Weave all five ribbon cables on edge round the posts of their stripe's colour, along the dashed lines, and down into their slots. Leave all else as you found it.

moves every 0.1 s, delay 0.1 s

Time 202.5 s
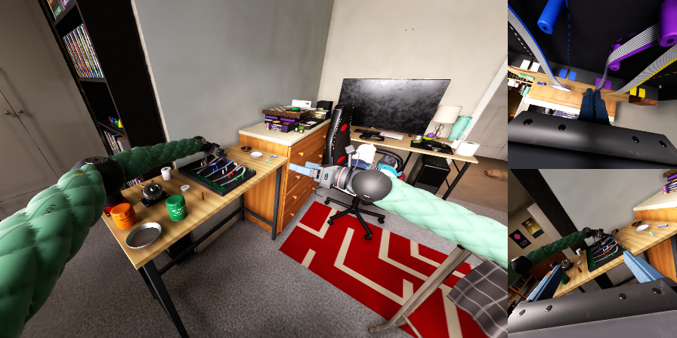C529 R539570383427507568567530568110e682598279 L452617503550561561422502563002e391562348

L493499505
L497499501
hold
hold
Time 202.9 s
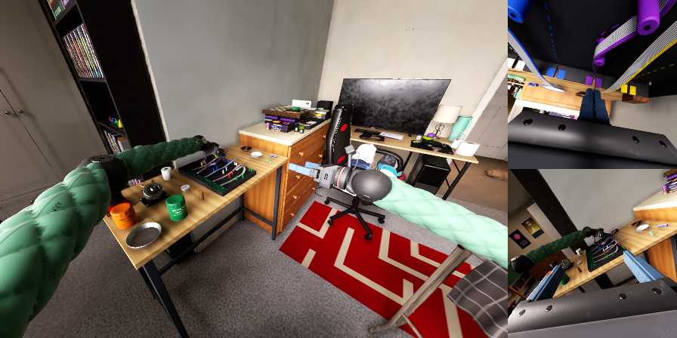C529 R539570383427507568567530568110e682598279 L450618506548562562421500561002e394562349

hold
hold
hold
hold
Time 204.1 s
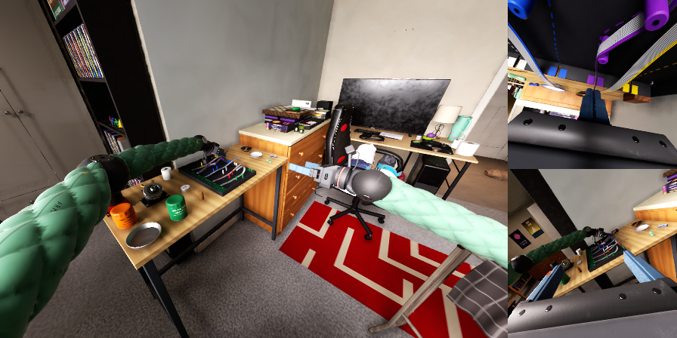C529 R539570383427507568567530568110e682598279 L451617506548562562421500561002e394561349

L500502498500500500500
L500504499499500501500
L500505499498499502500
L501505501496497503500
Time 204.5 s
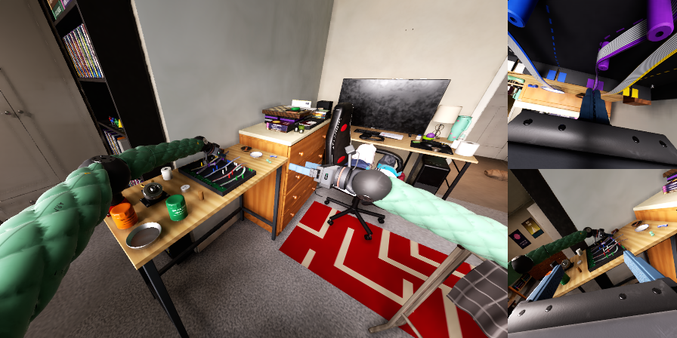C529 R539570383427507568567530568110e682598279 L451619506547563562421500561002e394562350

L502504502494495504500
L502505504491494506500
L502505503490493507500
L503502502494495505500
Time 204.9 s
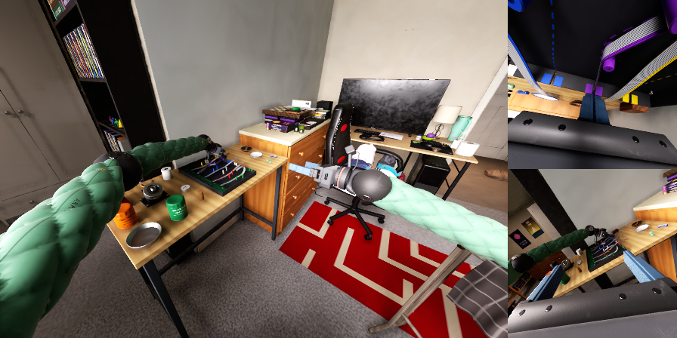C528 R539570383427507568567530568110e682598280 L452622508539572557417501556002e403560352

L502499500498498503500
hold
R498499499 L500498500
R500499499 L502497500
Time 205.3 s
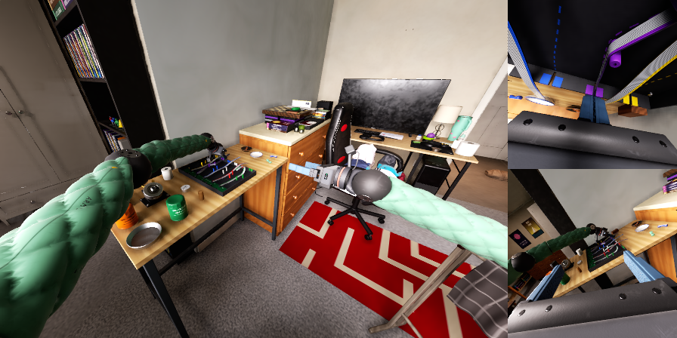C528 R539570383427507568567530568110e682598280 L452623508534576555415500553002e409559354

R500499499 L502497499
L502497499
hold
hold
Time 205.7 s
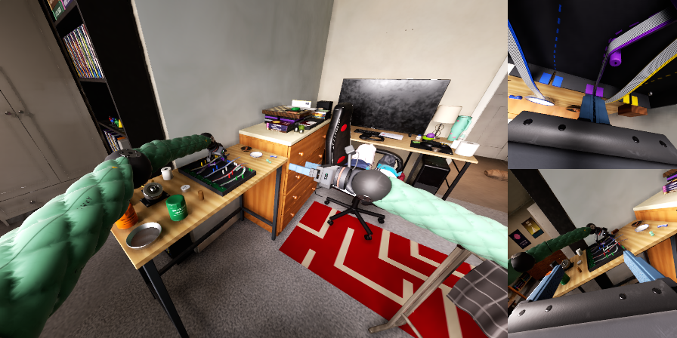C528 R539570383427507568567530568110e682598280 L451623508534576555415500553002e409559354

L501499500498498501509
R499498498 L501500500496497504500
L503500499495496505500
L501500498495496504509
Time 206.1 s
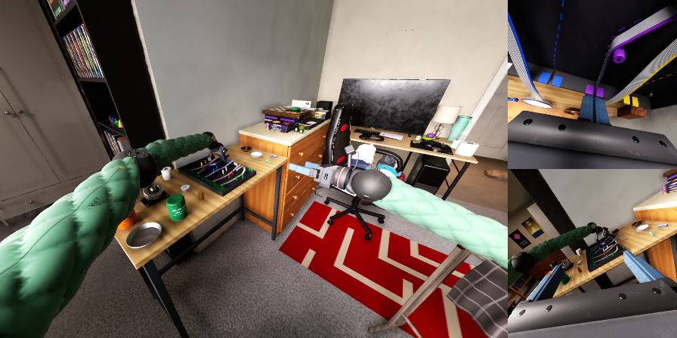C528 R539570383427507568567530568110e682598280 L452624508530580552414499551002e413559355

R499498498 L500498497
L500498496499499501519
hold
R499499498 L500497496
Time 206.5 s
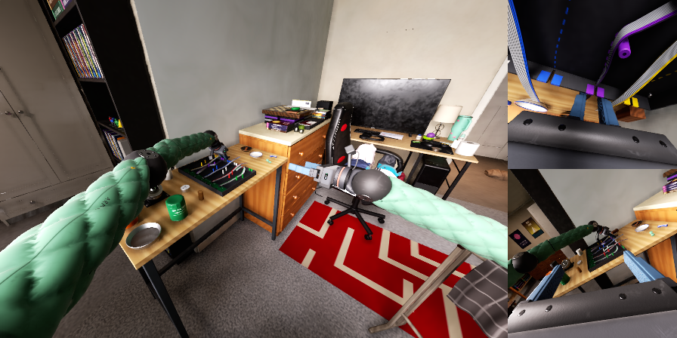C529 R539570383427507568567530568110e682598280 L452624509526583550412499548021e419560356

hold
hold
R499498499
hold
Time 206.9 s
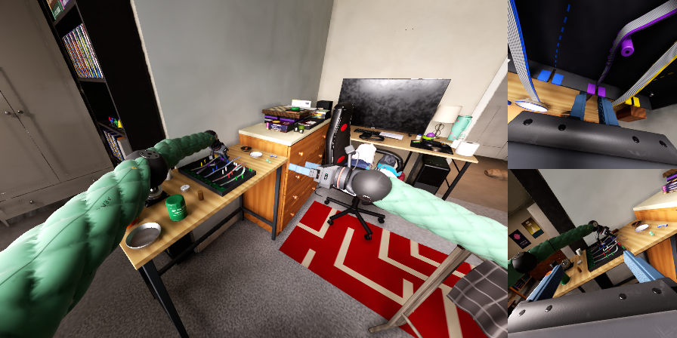C529 R539570382427507568567530568110e682598279 L452624509526583550412499548021e420560356

hold
hold
hold
hold
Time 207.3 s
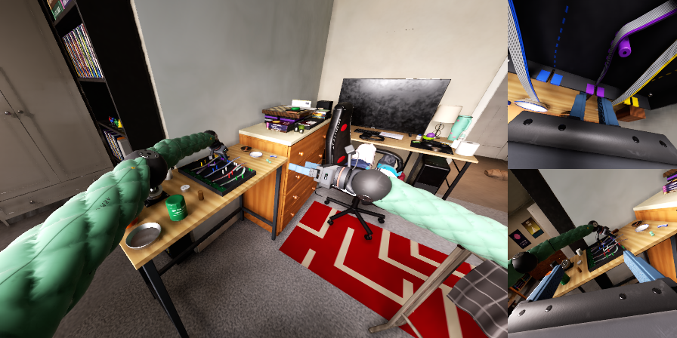C529 R539570383427507568567530568110e682598279 L451624509526583550412499548021e420560356

L498491492
L495484488
L492477486501500500500
L493476484501502501507
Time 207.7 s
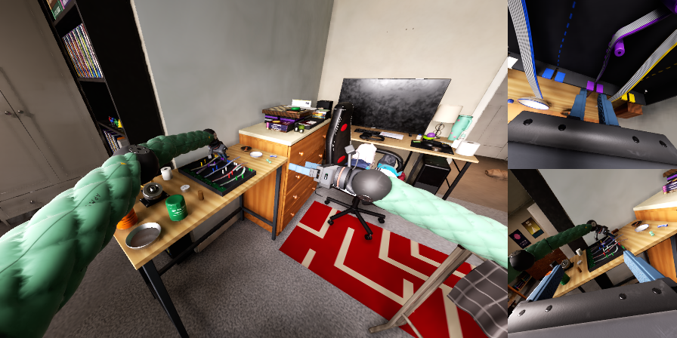C529 R539570382427507568567530568110e682598279 L450621506526583550412498548021e414556354

L498480486502510505500
L502487489503519510500
L507492490504529514500
L508490489505536517500
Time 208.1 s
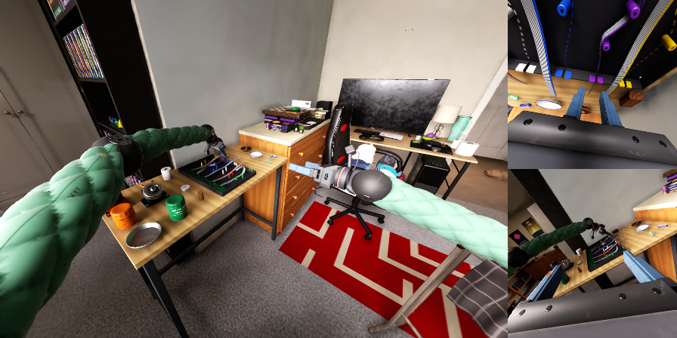C528 R539570383427507568567530568110e682597280 L450614502527583548423488563028e406549353

L508488487507540518500
L507488487508541518500
L507488487508542517500
L509490487508543516500
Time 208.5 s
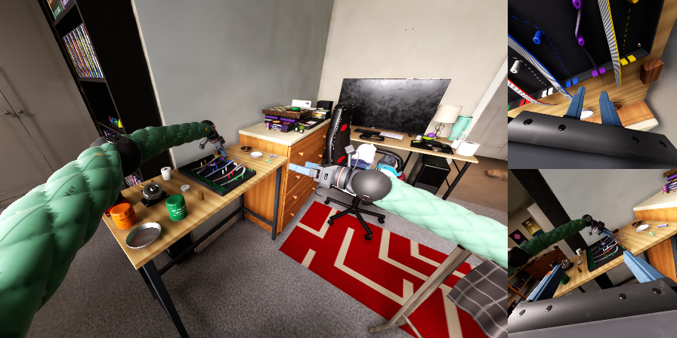C529 R539570383427507568567530568110e682598280 L453611498530587540475467591028e406548352

L509491487508542514500
L508491487509543514500
L507491487510542513500
L507492487510542511500
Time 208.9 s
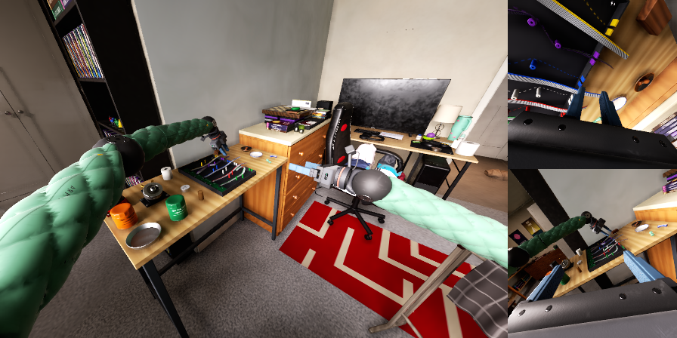C529 R539570383427507568567530568110e682597279 L457607493534589531538457582028e407549353

L508492487510543510500
L508493487510544510500
L509493487511544509500
L508493486511544508500
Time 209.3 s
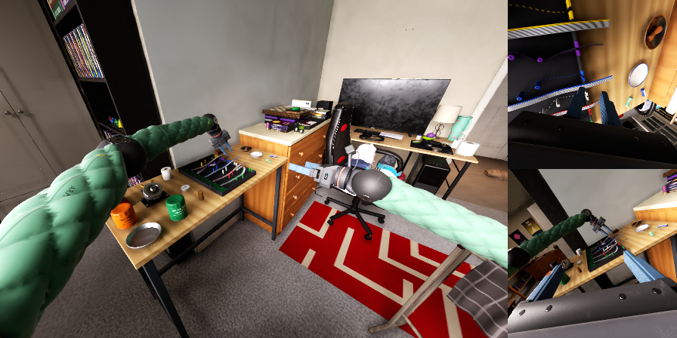C529 R539570383427507568567530568110e682597279 L461605489536591522582458538028e408550353

L508494486511544506500
L507494487511544505500
L508496487512544504500
L508496487513544503500
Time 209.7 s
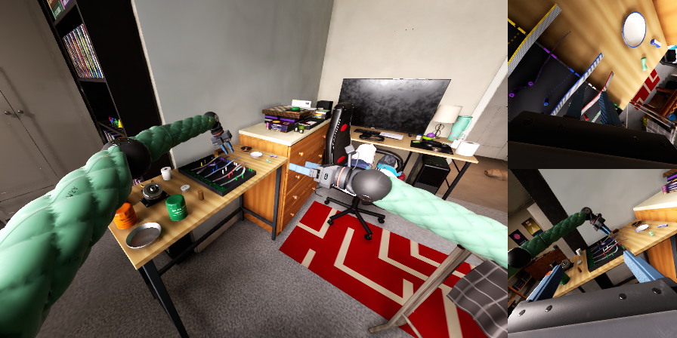C529 R539570383427507568567530568110e682598279 L464603485539591512590464476028e411551354

L508497486513545502500
L508497486512543502500
L508497486512543500500
L507497486513544499500
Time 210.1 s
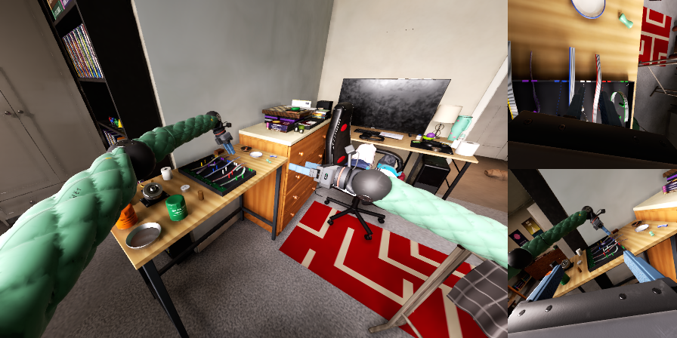C529 R539570383427507568567530568110e682598279 L468603480541591503557476422028e413552354

L507498487513543498500
L508498486514543497500
L509499486514544496500
L507500486514544495500
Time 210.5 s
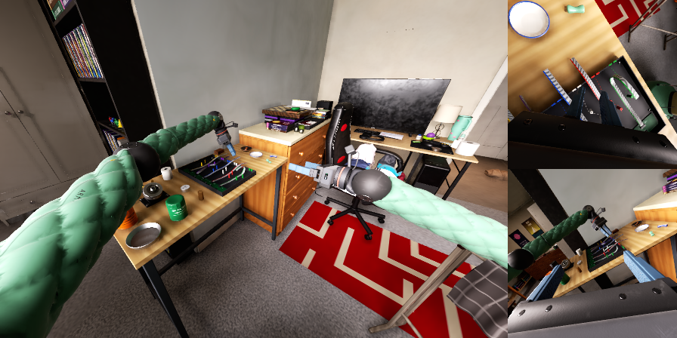C529 R539570383427507568567530568110e682598279 L472602475543590494500493400028e416554355

L508501486513543493500
L507501486514543492500
L508501485514543491500
L508501486514542491500
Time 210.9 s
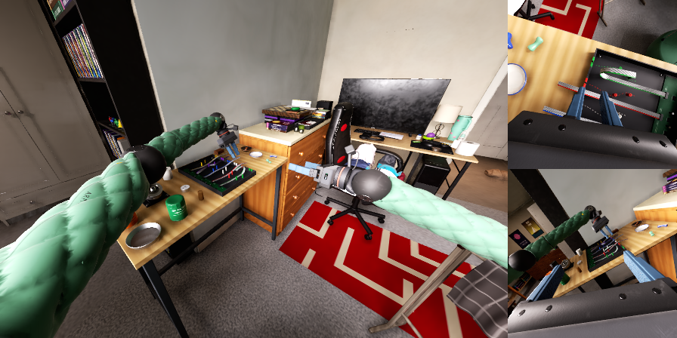C529 R539570383427507568567530568110e682598279 L475603471545588484442515420028e419557356

L508502486514542490500
L508503485515541489500
L507504485514539488500
L505504486513536488500
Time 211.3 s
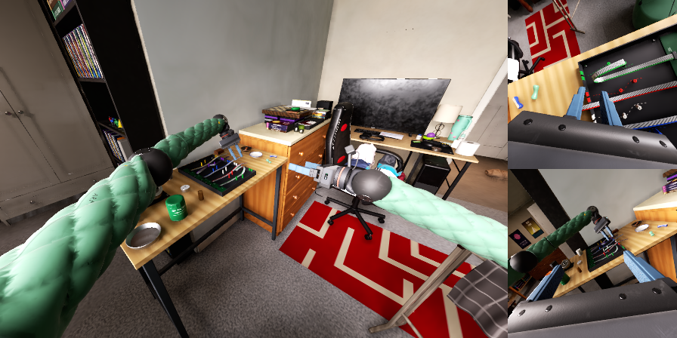C529 R539570383427507568567530568110e681598279 L479605466545585475412538470028e423559356

L506502488508525491500
L503500490504514495500
hold
L499499495
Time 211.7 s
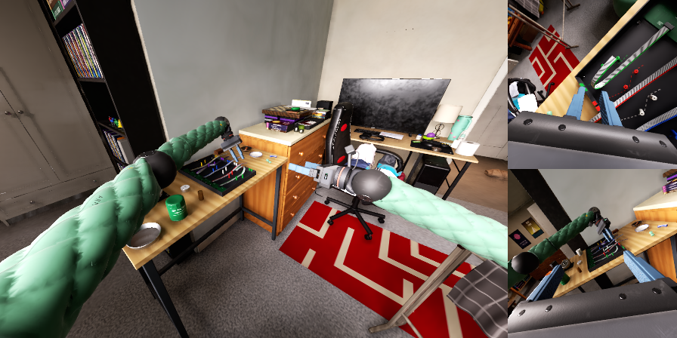C529 R539570383427507568567530568110e681598280 L481606464546583469413549502028e426561356

hold
L499499495500500500500
hold
L499499496
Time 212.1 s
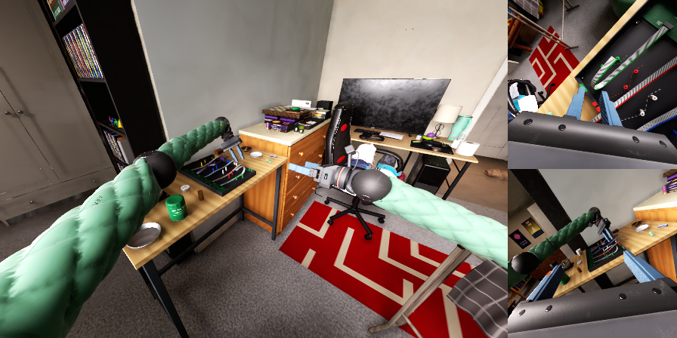C529 R539570383427507568567530568110e681598280 L481606463546583469413549503028e426561356

hold
hold
Re499501503 L502504490501503499500e512503501
Re498506503 L504509485501506497500
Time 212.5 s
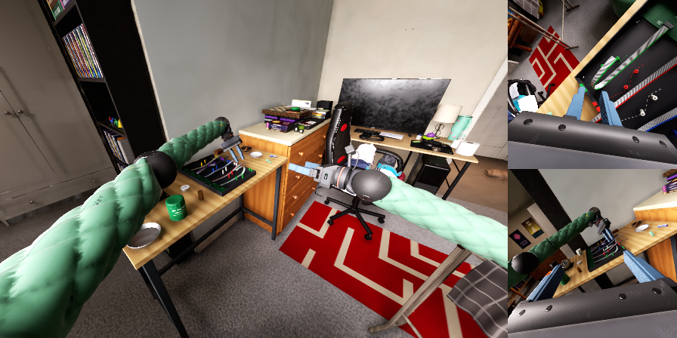C529 R539570383427507568567530568110e681598280 L481606463546583468413549503028e426561356

L504511486502505497500
L505510490502503498500
L506509493
L506508494500501499500
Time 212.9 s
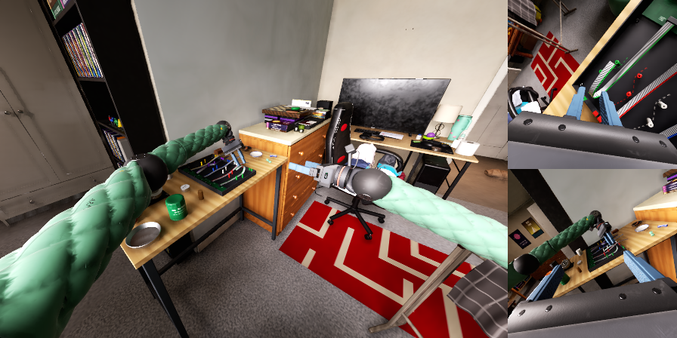C529 R539570383427507568567530568110e681598280 L484611459546583467415551510028e419563356

L504505496
L501501497
hold
L498498497501500500490
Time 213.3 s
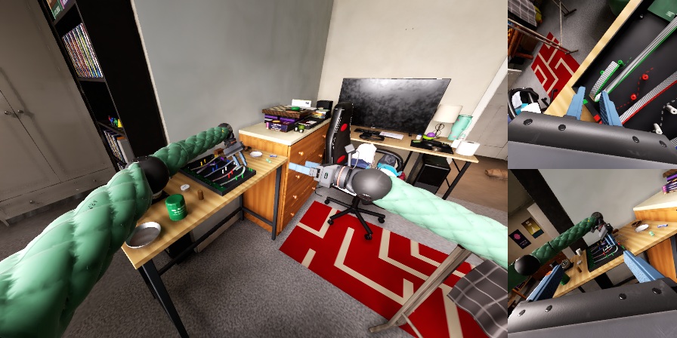C529 R539570383427507568567530568110e681598280 L485613459546582467415552510028e419565355

hold
L499498498500500500500
hold
hold
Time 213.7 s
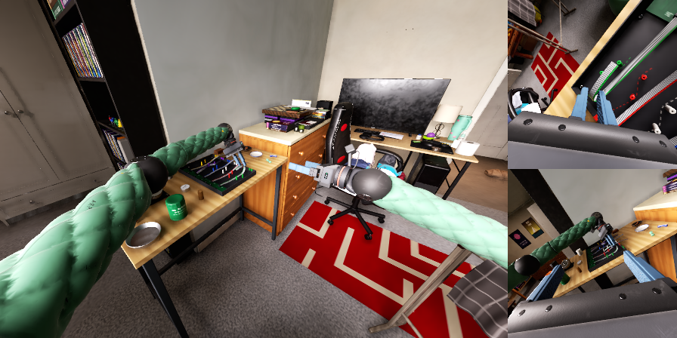C529 R539570383427507568567530568110e681598280 L485613459546582467415552510018e419565356

L499499497
L499499497500500500482
hold
hold
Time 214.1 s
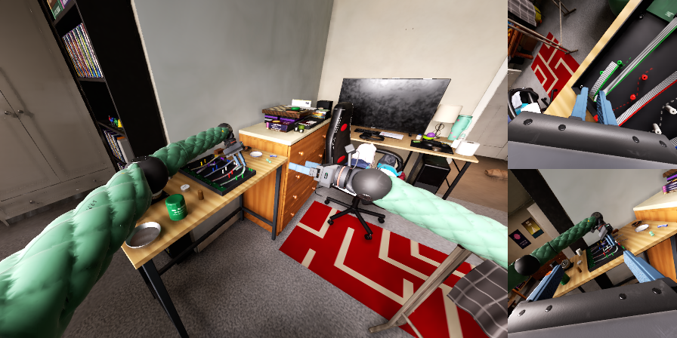C529 R539570383427507568567530568110e681598280 L485613459546582467415552510008e419565355

hold
hold
hold
hold
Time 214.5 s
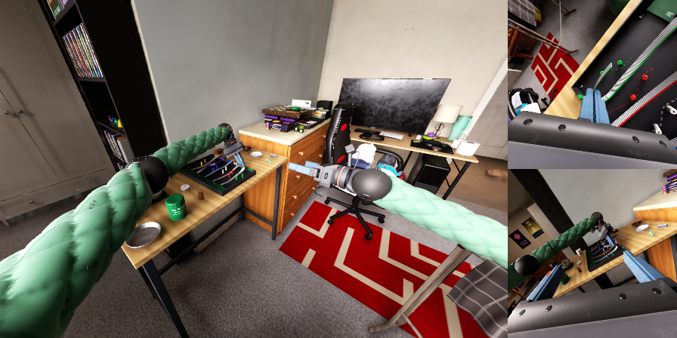C529 R539570383427507568567530568110e681598280 L485613459546582467415552510002e419565356

L498493494502492502509
L497488490503484504500
L495482486503476505509
R498498498 L498481484502472506500e456485489
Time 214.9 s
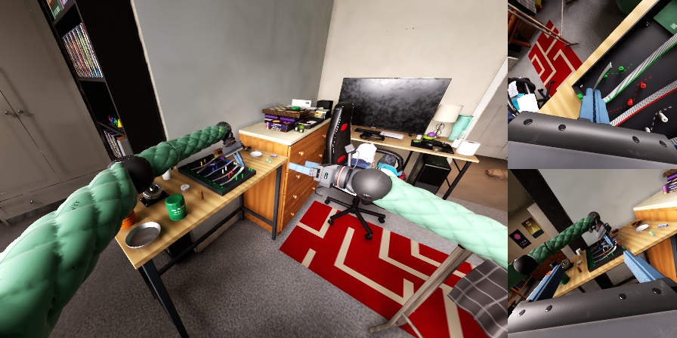C529 R539570382427507568567530568110e681598280 L485611456547585476412548499002e409564353

L499484487499470508500e470482490
R500499499 L500488492496471509500
L503493497491472510500
R500499499 L505495500488474511500
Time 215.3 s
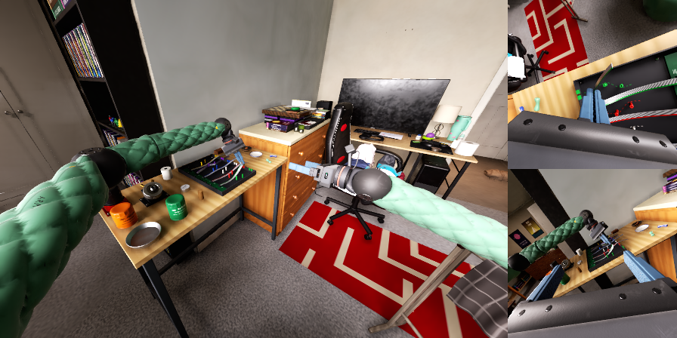C528 R539569383427507568567530568110e682598280 L485606453544589491414539466002e393556349

L507496501485476512500
L509495501484478513500
L511496501482479513500
L511496501482478512500
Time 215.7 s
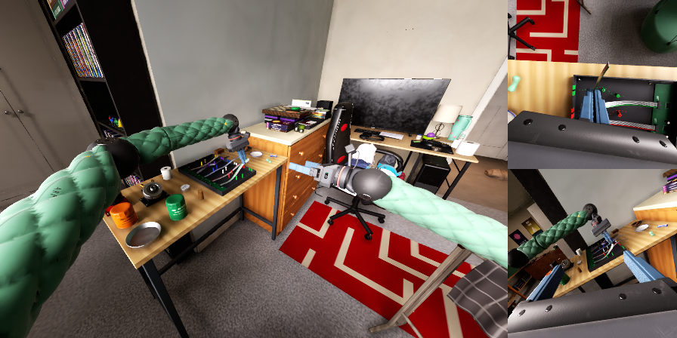C529 R539570383427507568567530568110e682598280 L488604453530594484430511430002e403550352

R499499498 L510497501482478511500
L508497501483477509500
L507498502484475507500
R499498499 L503499503487473505500
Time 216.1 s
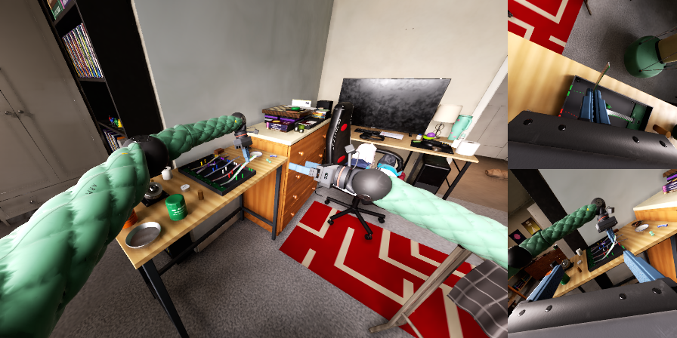C529 R539570382427507568567530568110e681598280 L492604455525592469457482412002e423549356

L501502504489472504500
L499505505491471503500
L499507506492470503500
L498508507492470503500
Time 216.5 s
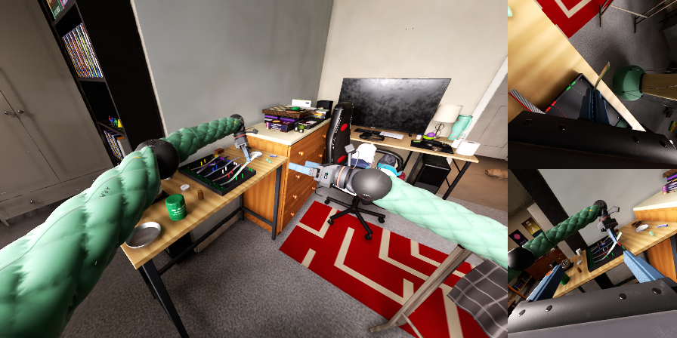C529 R539570383427507568567530568110e681598280 L493605458533588466496466406002e430553356

L499509509492470503500
L498510510492470502500
L498510511492470502500
L497509512492471501500
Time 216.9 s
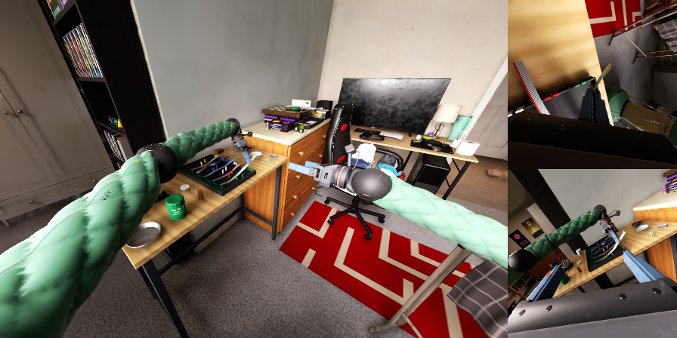C529 R539570383427507568567530568110e681598280 L493610463543586472536455418002e429556357

L500506514492475497500
L501504515493478493500
L506502512498486491500
L508499508502492490500
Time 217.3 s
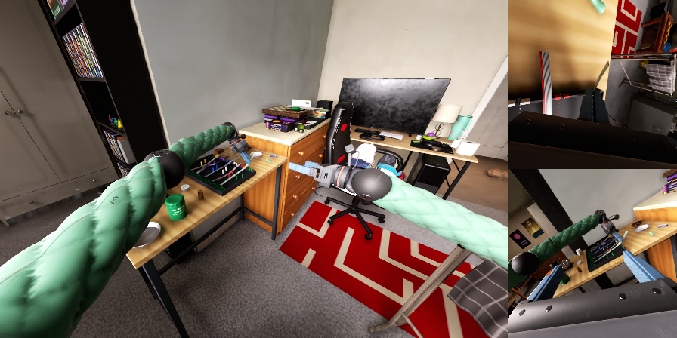C529 R539570383427507568567530568110e681598280 L493613470555581479558445440002e432561357

L506497503504496492500
hold
hold
hold
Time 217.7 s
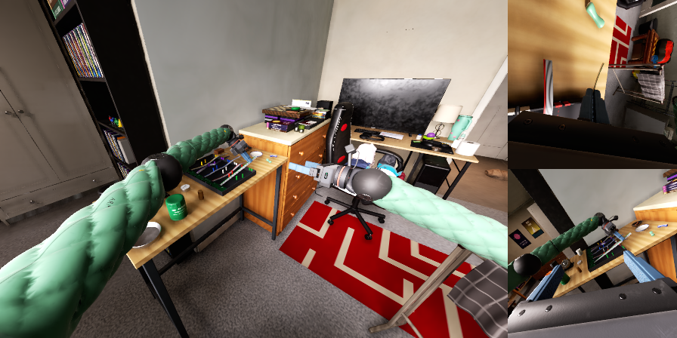C529 R539570383427507568567530568110e682598280 L495613472563576484556442441002e430564357

L505496493504504498500
L508494489507509496500
L508491484509513495500e499500500
L508489479510515494500
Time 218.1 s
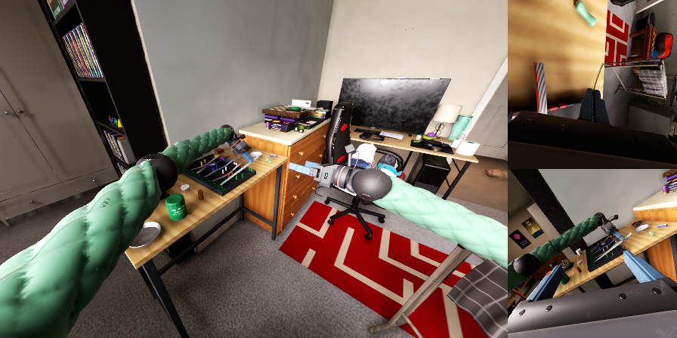C529 R539570383427507568567530568110e681598280 L497612470564575484550444434002e427564356

L506486474510517494500
L505485468509518494500
L503482463507519494500
L500482459506519494500
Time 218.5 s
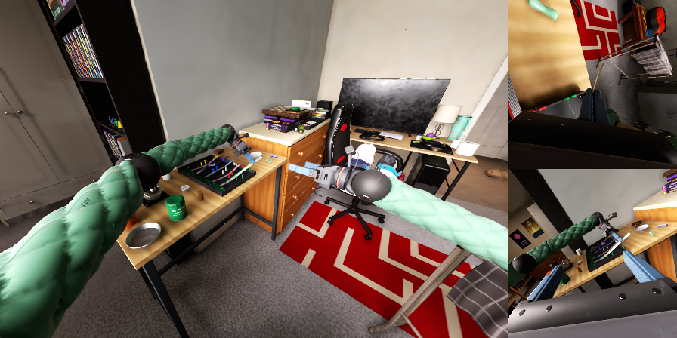C529 R539571383427507568567530568110e681598279 L500608460565573479529450418002e414562355

L500488454505519497500
L502498454505517500500
L507506464508512500500e487504497
L511512480510505499500e492504498
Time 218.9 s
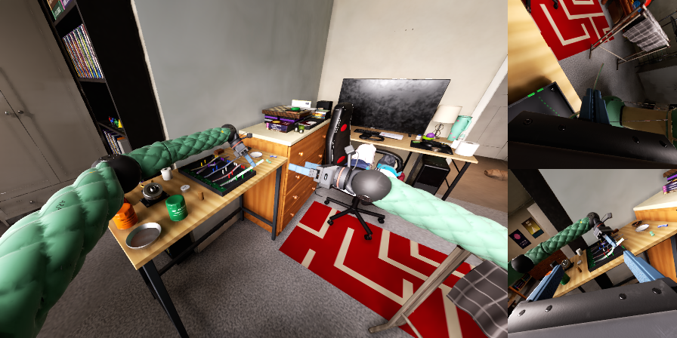C528 R539570383427507568567530568110e681598280 L501606442561573469506457410002e401562352

L512512495509497500500e497506498
Re499503503 L511510504507490502500e501503500
L508507508505486505500
L504508509503483507500
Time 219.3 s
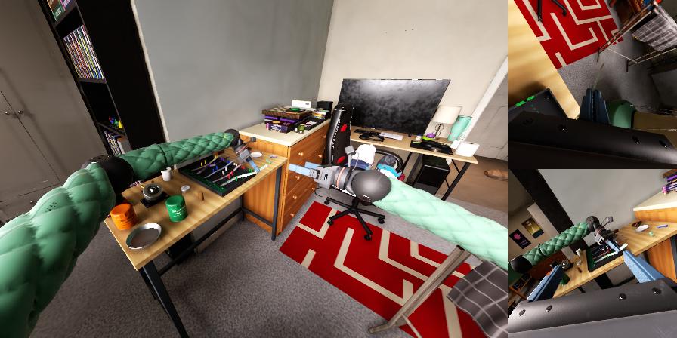C528 R539570383427507568567530568110e681598280 L506611441561577482513467406002e396561350

L501503513503482507500
L497506515504482506500
L496507519507482503500
L495507522509482501500
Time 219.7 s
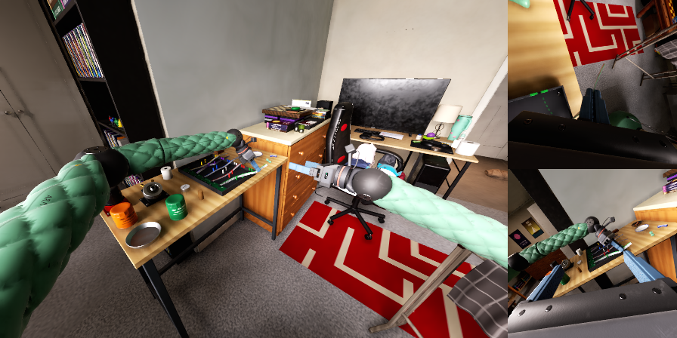C528 R539569383427507568567530568110e681598280 L506613446557582497536473411002e394555350

L494506525510483501500
L493504526509483503500
L492502523506483507500
L489500521504483510500e527475507
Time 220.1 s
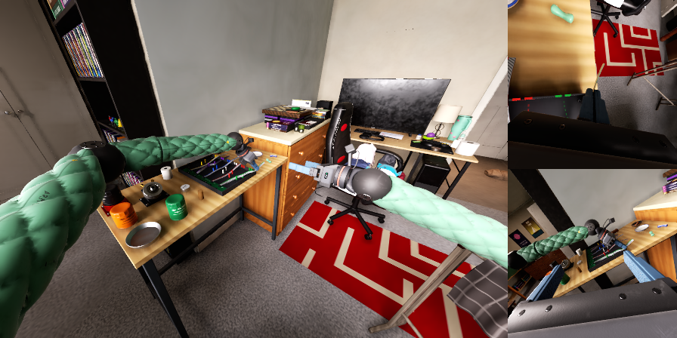C528 R539570383427507568567530568110e682598280 L504617458550583524560486422002e394551349

L487498519502484512500
L485498517501485512500
L487499514501490509500
L491499509500496504500
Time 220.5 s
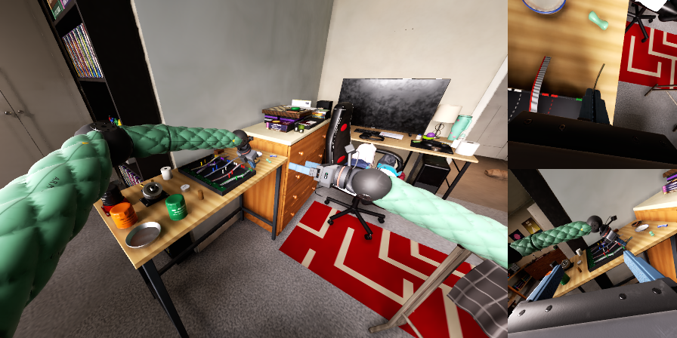C528 R539570383427507568567530568110e681598280 L499617466530589535577498436002e402539351

L495499505500499501500
L498498502
hold
hold
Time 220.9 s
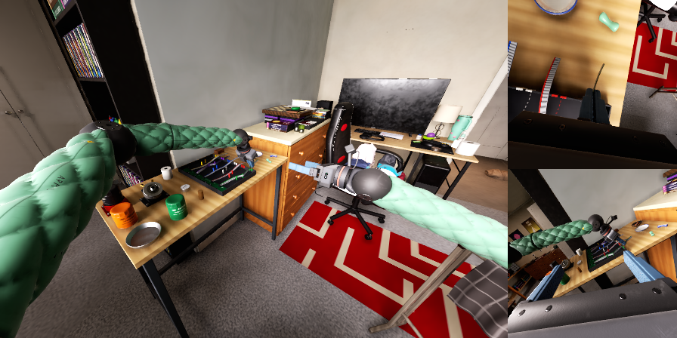C528 R539570383427507568567530568110e681598280 L497617468528590535578500438002e405539351

hold
hold
L501500499500500500490
L501503498
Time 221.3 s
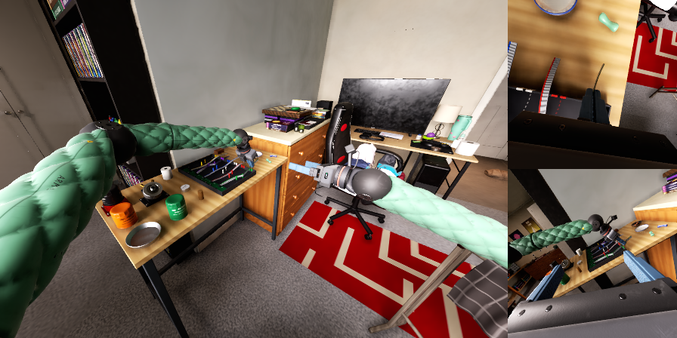C528 R539570383427507568567530568110e681598280 L497617468527590535578500438002e405539351

L502504498500500500500
L501505499499500501500
L502505500496498503500
L502506501494496504500
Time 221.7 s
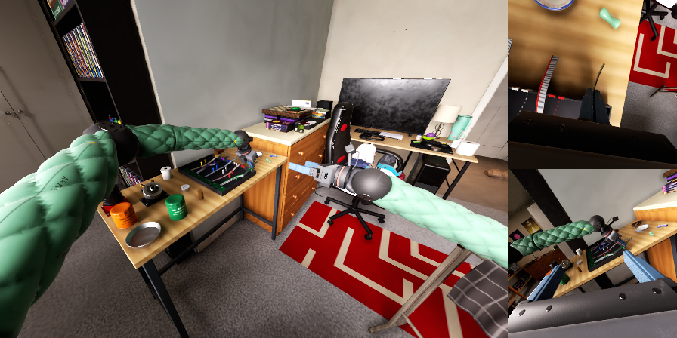C528 R539570383427507568567530568110e681598280 L497620468526591533579500439002e406539352

L502507501492494506500
L501508501490493507500
hold
hold
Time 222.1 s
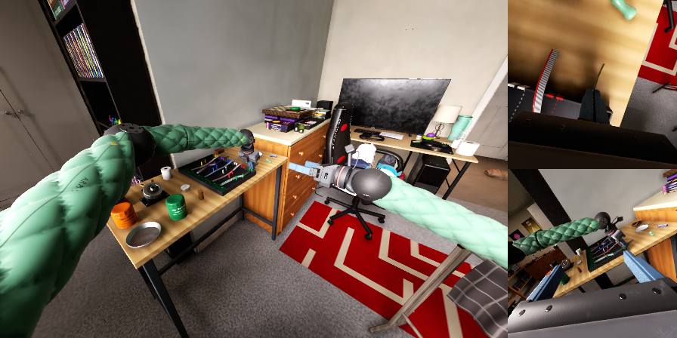C528 R539570383427507568567530568110e681598280 L498623469515596523584500445002e416541354

L500499500500500500500
R498498498
hold
R499499499 L502500500500500500509
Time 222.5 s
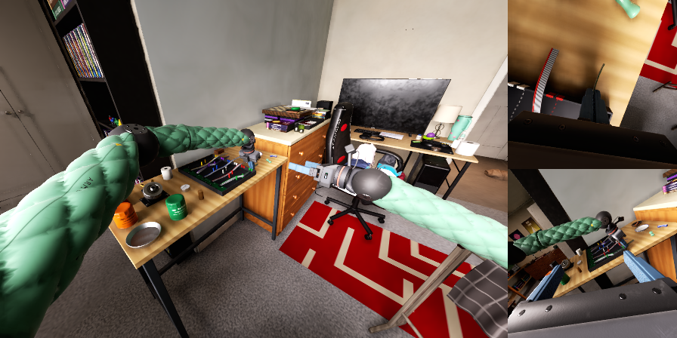C528 R539570383427507568567530568110e681598280 L497623469514596522584500446002e418541355

L502501501497499502500
L503501502494498504500
L503502503492497504509
R500498498 L502500502493497504500
